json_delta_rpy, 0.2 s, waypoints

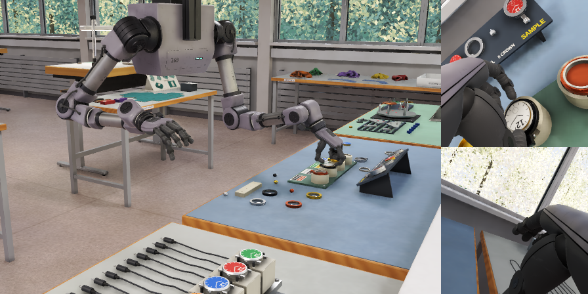R 363 -300 190, 61 13 -78, 79 -16 59, 96, tips 15 -12 123, 26 105 124, 5 106 125, -16 106 122, -40 102 103. L 526 308 46, 0 0 -100, -98 -20 0, 26, tips 15 -18 108, 23 -74 109, 5 -44 74, -11 -40 66, -27 -37 59. Base. Camera 1444 -1272 563, -66 71 -24, 73 68 1

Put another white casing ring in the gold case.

{"left": {"position": {"x": 0.0, "y": 0.0, "z": 4.3}, "grip": 0.30, "thumb": {"thumb_x": 0.0, "thumb_y": 1.9, "thumb_z": 0.0}, "index": {"index_x": 0.0, "index_y": -1.9, "index_z": 0.0}, "middle": {"middle_x": 0.0, "middle_y": 0.0, "middle_z": 0.1}, "ring": {"ring_x": -0.1, "ring_y": 0.0, "ring_z": 0.1}, "little": {"little_x": -0.3, "little_y": -0.1, "little_z": -0.6}}}
